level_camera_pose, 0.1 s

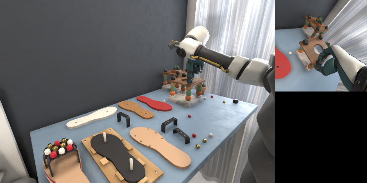R 257 196 710, -2 100 0, 40 1 92, 18, tips 16 31 124, 23 64 125, 6 63 124, -10 41 57, -22 41 51. Base. Camera 346, -1 33 94, 100 4 0
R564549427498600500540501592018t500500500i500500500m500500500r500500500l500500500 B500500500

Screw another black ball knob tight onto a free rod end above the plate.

R564549428500600500581500559002t503523492i499489497m500492497r499501500
